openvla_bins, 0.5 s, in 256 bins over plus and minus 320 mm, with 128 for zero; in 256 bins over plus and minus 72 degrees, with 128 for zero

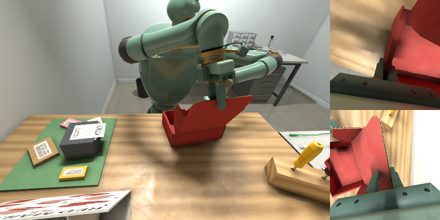R 156 -18 445, 20 94 29, 28 22 -93, 29. L 230 41 746, -4 81 59, -96 13 -25, 9. Base. Camera 498, 5 -81 -59

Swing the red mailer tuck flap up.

126 129 135 121 129 126 27 128 128 128 128 128 128 15 128 128 128
